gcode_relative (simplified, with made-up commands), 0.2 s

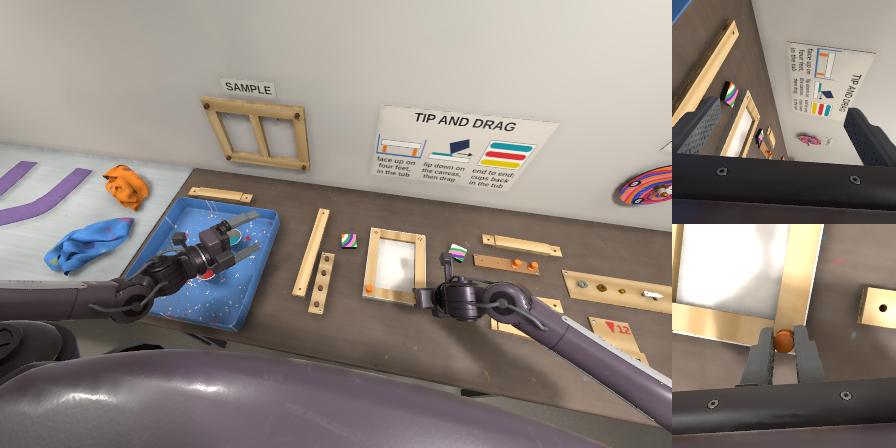R 423 -171 57, 37 13 -92, 26 -96 -4, 17. L 444 287 202, 79 -55 -26, 21 -15 97, 110. Base. Camera 125 15 766, 56 11 -82, 19 -98 0

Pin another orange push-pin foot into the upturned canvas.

T1 G91 G1 X1.0 Y-0.5 Z-5.8 A0.0 B0.0 C0.0 S0.0
T2 G91 G1 X0.4 Y-0.1 Z-0.1
